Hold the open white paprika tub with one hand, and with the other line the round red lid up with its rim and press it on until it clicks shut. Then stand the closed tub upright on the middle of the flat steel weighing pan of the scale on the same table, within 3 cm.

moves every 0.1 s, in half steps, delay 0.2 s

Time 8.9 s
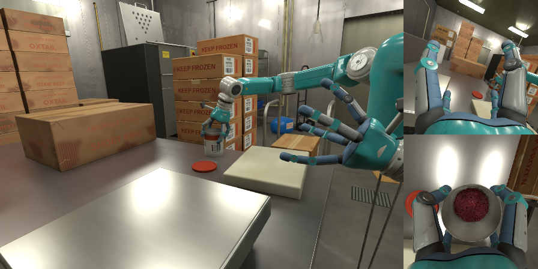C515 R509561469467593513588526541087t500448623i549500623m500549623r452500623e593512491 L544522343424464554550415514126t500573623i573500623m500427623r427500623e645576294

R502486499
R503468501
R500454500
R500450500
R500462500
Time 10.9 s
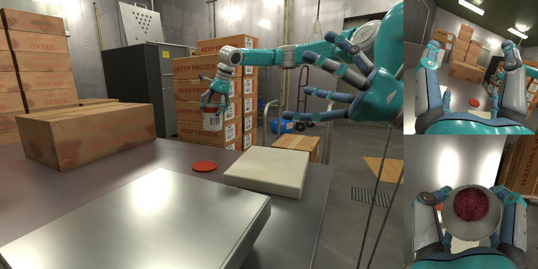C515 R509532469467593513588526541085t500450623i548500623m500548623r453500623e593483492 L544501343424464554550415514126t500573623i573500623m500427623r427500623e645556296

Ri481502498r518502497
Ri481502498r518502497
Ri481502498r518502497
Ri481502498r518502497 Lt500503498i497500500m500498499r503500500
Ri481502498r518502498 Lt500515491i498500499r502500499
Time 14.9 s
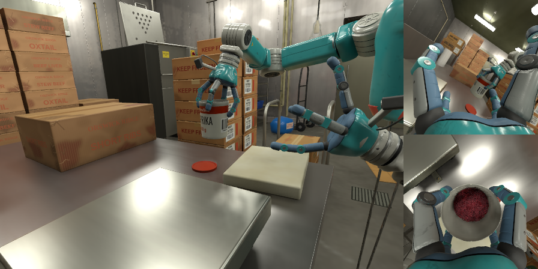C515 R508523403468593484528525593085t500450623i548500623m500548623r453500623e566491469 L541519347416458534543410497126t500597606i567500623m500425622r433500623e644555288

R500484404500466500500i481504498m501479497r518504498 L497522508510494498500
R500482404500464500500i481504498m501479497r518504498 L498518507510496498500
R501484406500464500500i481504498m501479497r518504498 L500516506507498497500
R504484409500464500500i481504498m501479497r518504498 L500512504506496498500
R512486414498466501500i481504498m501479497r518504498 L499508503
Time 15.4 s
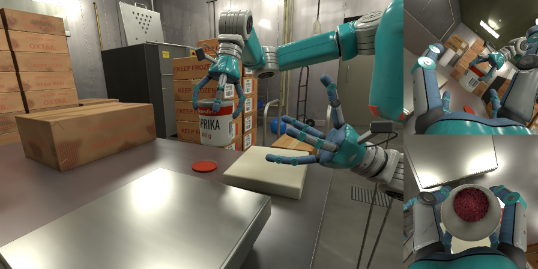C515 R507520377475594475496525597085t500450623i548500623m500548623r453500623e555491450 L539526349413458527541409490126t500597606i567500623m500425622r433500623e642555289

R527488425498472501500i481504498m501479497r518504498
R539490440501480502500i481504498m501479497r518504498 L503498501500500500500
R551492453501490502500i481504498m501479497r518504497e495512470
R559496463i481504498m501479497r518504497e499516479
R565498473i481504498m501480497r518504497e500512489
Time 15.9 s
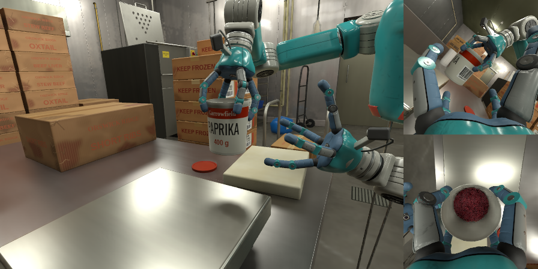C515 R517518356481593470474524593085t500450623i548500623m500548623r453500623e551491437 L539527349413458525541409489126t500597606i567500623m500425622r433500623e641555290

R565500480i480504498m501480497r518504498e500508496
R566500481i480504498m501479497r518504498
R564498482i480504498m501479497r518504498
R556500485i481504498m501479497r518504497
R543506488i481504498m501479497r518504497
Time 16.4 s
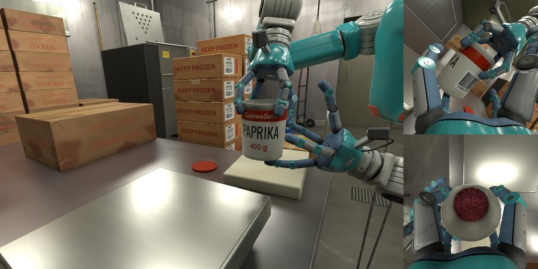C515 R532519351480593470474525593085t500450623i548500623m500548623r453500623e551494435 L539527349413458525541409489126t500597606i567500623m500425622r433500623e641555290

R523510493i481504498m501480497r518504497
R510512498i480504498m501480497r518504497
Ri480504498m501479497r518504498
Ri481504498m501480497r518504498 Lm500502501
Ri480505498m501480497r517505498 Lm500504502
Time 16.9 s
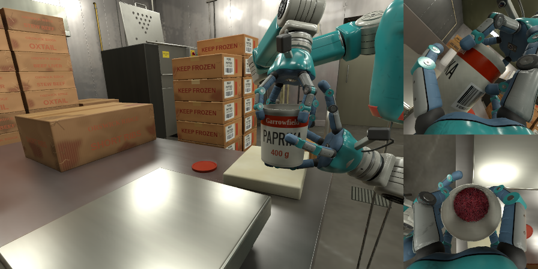C515 R538522350480593470474525593085t500450623i548500623m500548623r453500623e551496434 L539527349413458525540409489126t500597606i567500623m500424621r433500623e641555290

Ri480505498m501479497r517505498 Lm500505503
Ri480505498m501479497r517505498 Lm500507503
R502500499i480505498m501479497r517505498 Lm500508504
Ri480505498m501479497r517505498 Li491500501m500503502r509500501
Ri480505498m501480497r517505498 Li481500503m500501500r519500503
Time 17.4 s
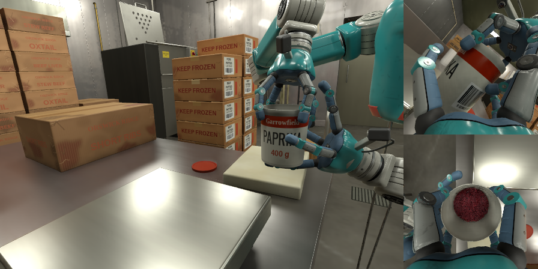C515 R538522350481593470474525593085t500450623i548500623m500548623r453500623e551496434 L539527349413458525541409489126t500597606i567500623m500425622r433500623e641555289

R503500501i480505498m501480497r517505498 Li481500503m500501500r519500503
Ri480505498m501479497r517505498 Li482500501m500503500r518500501
Ri480505498m501479497r517505498 Li483500500m500505501r517500500
Ri480505498m501479497r517505498 Li484500500m500507503r516500500
Ri480505498m501480497r517505498 Li482500499m500509505r517500499
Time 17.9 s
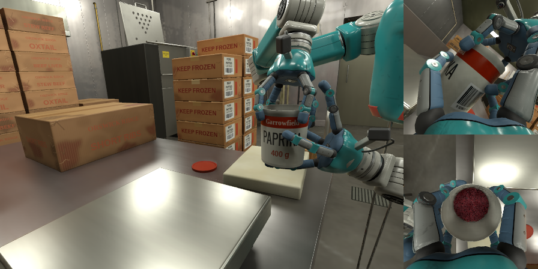C515 R538522350481593470474525593085t500450623i548500623m500548623r453500623e551496434 L539527349413458525541409489126t500597606i547500626m500423621r454500626e641555289

Ri480505498m501480497r517505498 Li482500498r518500498
Ri480505498m501479497r517505498
Ri480505498m501479497r517505498 Lm500511505
Ri480505498m501479497r517505498 Lm500512505
Ri480505498m501480497r517505498 Lm500514505
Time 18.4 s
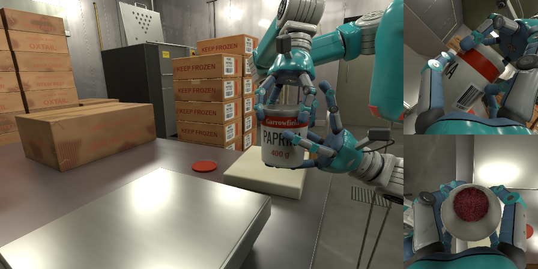C515 R538522350481593470474525593085t500450623i548500623m500548623r453500623e551496434 L539527349413458525541409489126t500597606i546500626m500424622r455500626e641555289

Ri480505498m501480497r517505498
Rt500508500i480505498m501479497r517505498
Ri480505498m502479497r517505498
R503496501500500500500i480505498m502479497r517505498
Ri480505498m502479497r517505498
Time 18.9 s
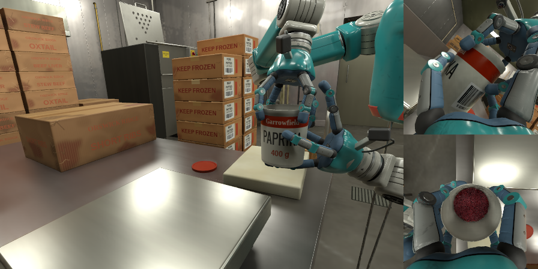C515 R538522350481593470474525593085t500450623i548500623m500548623r453500623e551496434 L539527349413458525541409489126t500597606i546500626m500425622r455500626e641555289

Ri480505498m502479497r517505498
Ri480505498m502480497r517505498
R502500499t500506500i486503499m501485499r512503499
R502502499t500502500i496501500m500496500r504501500
R502502499500502500500t500499500i501500500m500501500r499500500
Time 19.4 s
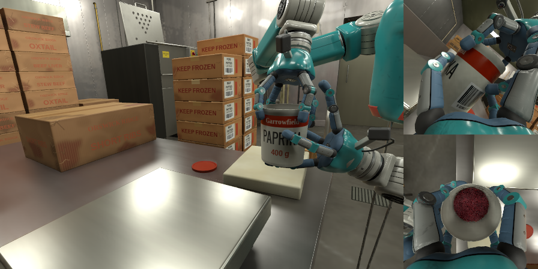C515 R538522350481593470474525593085t500450623i549500623m500548623r453500623e551496434 L539527349413458525541409489126t500597606i546500626m500425622r455500626e641555290

Rt500498500i502500500m500502500r498500500
R502500499500502500500t500497500i503500500m500503500r497500500
R502500499500504500500t500496500i504500500m500505500r495500500
R503492501t500488500i511500500m500512500r487500500
R503468501t500492500m500510500
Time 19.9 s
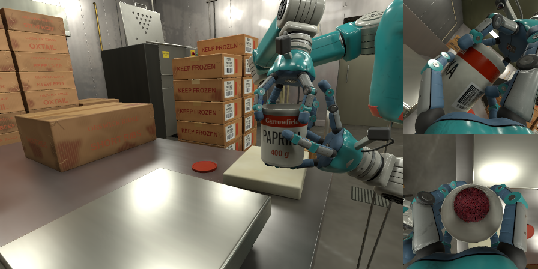C515 R538523350480593470477525594095t500445623i553500623m500553623r448500623e551496434 L539527349413458525541409489126t500597606i546500626m500425622r455500626e641555290

R503442503t500496500i507500500
R503422503i502500500
R500418511
R488434537504496499500e497440525
R473456564507494497500e505448552
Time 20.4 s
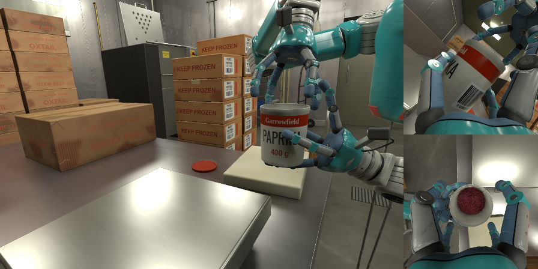C515 R538506352480594471476525594110t500438623i562500623m500562623r439500623e549487433 L539527349413458525541409489126t500597606i546500626m500425622r455500626e641555290

R461476583509492496500
R458494591509488495500
R456512594511488494500
R458526591511490496500
R462540585509492496500
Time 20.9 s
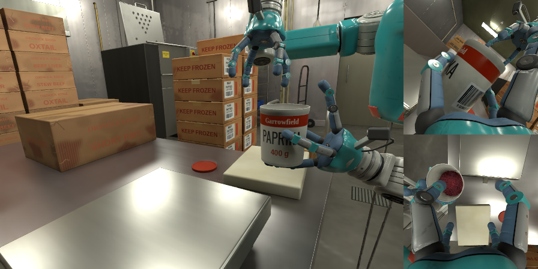C515 R528504373486596477469518593110t500438623i562500623m500562623r438500623e553480449 L539527349413458525541409489126t500597606i546500626m500425622r455500626e641555290

R464552580509492496500
R464562576511492496500
R465566571511492496500
R467568570509494496500
R469568570509494496500
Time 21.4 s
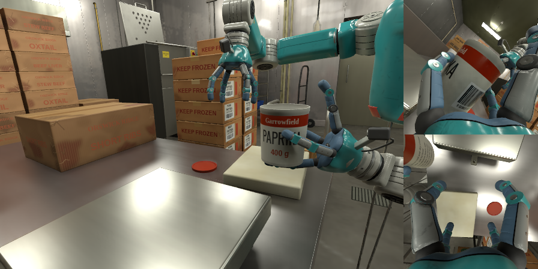C515 R517519394492599485462511592110t500438623i562500623m500562623r438500623e559485461 L539527349413458525541409489126t500597606i546500626m500425622r455500626e641555290

R469568570509494496500
R469568570509494496500
R469566570509492496500
R469566570509492496500
R468570568509492496500
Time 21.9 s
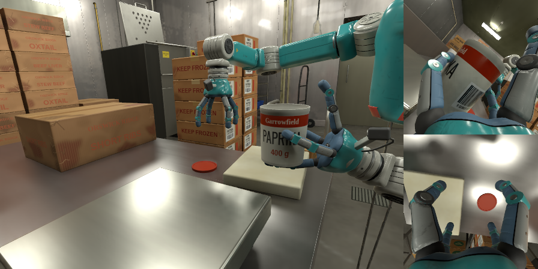C515 R508538414496600493457505590110t500438623i562500623m500562623r438500623e563490466 L539527349413458525541409489126t500597606i546500626m500425622r455500626e641555290

R470572563509492496500
R476574554507496497500
R480572544504498499500
R487574533
R490574525
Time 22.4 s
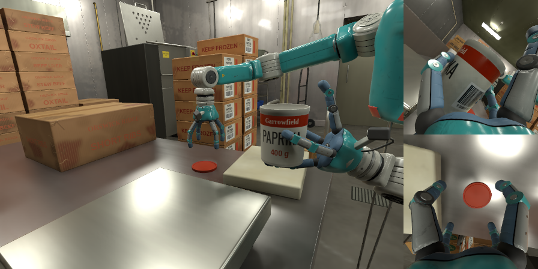C515 R500559429500600499452501588110t500438623i562500623m500562623r438500623e564497464 L539527349413458525541409489126t500597606i546500626m500425622r455500626e641555290

R494564517
R496546512501500502500
R500522506
hold
R502496499
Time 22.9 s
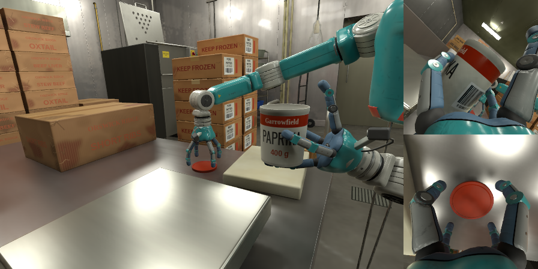C515 R498574434500600500452500588110t500438623i562500623m500562623r438500623e564503461 L539527349413458525541409489126t500597606i546500626m500425622r455500626e641555290

hold
hold
hold
R502496499
hold
R502496499
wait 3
R501502502
R501506502
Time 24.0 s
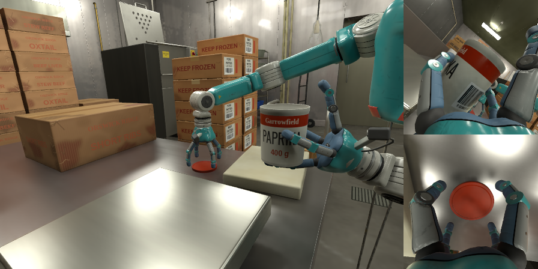C515 R498574434499600500452500588110t500438623i562500623m500562623r438500623e564503461 L539527349413458525541409489126t500597606i546500626m500425622r455500626e641555290

R503508501
R503508503
R501508504
R501508504
R501508502
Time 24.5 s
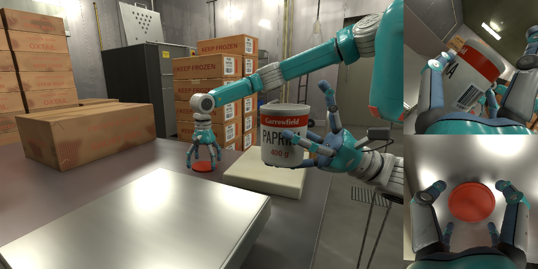C515 R498577434499600500452500588110t500438623i562500623m500562623r438500623e564504460 L539527349413458525541409489126t500597606i546500626m500425622r455500626e641555290

R503510501
R502510499
R502508499
R502506499
R503496501
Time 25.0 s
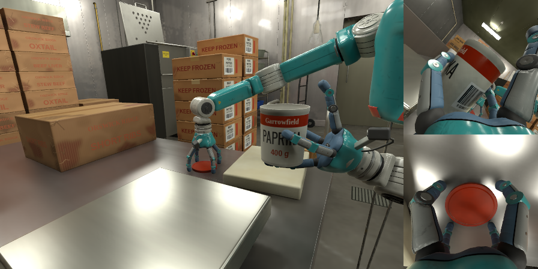C515 R498579435499600500452500588110t500438623i562500623m500562623r438500623e564506459 L539527349413458525541409489126t500597606i546500626m500425622r455500626e641555290

hold
hold
hold
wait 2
Rt500506500i496500500m500496500r505500500
hold
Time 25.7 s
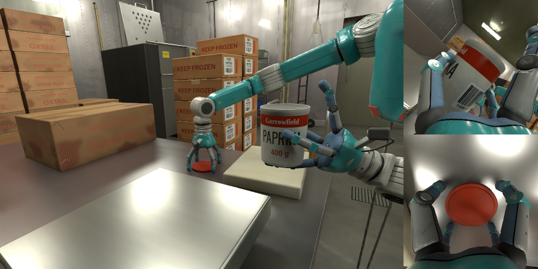C515 R498579435499600500452500588108t500440623i561500623m500561623r439500623e564506459 L539527349413458525541409489126t500597606i546500626m500425622r455500626e641555290

Ri496500500m500496500r505500500
Ri496500500m500496500r505500500
Ri496500500m500496500r505500500
R502498499t500501500i495500500m500496500r505500500
Rt500502500i495500500m500495500r505500500
Rt500503500i495500500m500495500r506500500
Rt500503500i501500500m500495500r501500500
